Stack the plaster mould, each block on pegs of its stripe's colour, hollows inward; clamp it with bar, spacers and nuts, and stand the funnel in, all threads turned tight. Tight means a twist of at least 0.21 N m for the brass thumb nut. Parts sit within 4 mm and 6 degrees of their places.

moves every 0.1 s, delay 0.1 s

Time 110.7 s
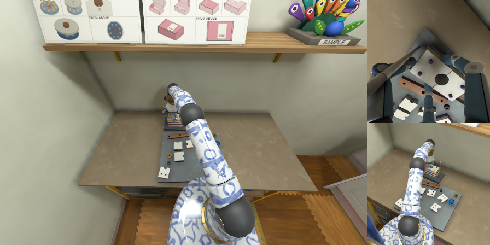C549 R474669410488599505598512515061t500464646i536517646m465519646e506585332

hold
R500500500
Ri494499499m507499499
Ri498500500m502499500
Rt500499500i501500500m499500500
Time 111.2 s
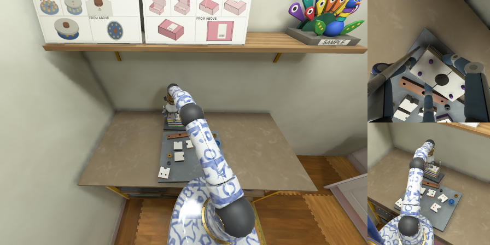C549 R474669410488599505598512514062t500464646i536517646m465519646e506585332

Rt500498500i501501500m499501500
Rt500497500i501501500m498501500
Rt500497500i502502500m498502500
Rt500495500i503502500m497502500
Rt500495500
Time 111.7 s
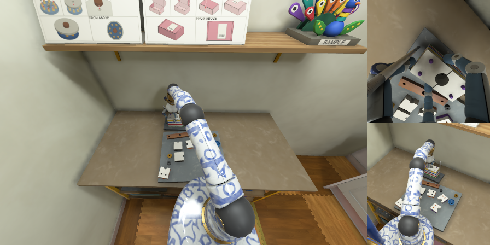C549 R474669410488599505598512514067t500462646i539518647m463521646e506585332

Rt500495500i501501500m499501500
Rt500496500
hold
hold
R500490500
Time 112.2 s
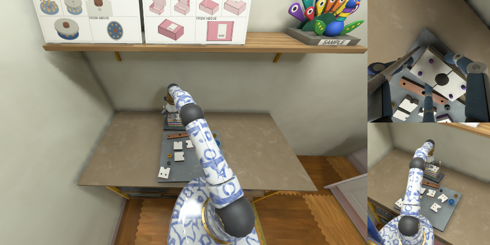C549 R474669410488599505598512514072t500458646i540520647m461522646e506585332

R501479500t500498501
R503466499
R506457498
R509449496t500501500
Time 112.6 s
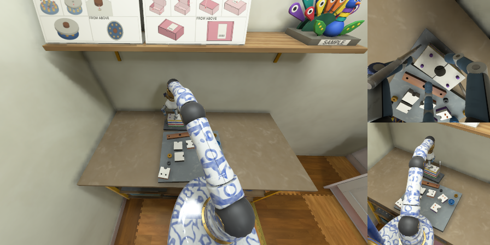C549 R475656409488599505598512514073t500456646i540520647m461522646e507579329

R512446494500499500500t500498500i502502500m498501500
R518451489501494499500t500496500i502504500m497502500
R526458482501489498500
R534474473501482497500
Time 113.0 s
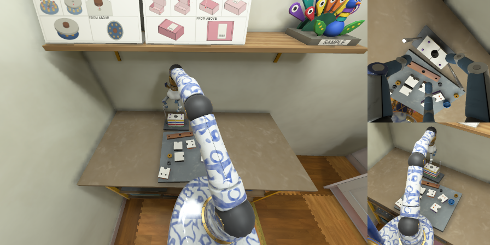C549 R481637406488599506597511520078t500453646i541522647m459523646e510570325

R540489467502475497500
R543498464502472496500i500501500
R543503463502471495500
R540510466501472495500
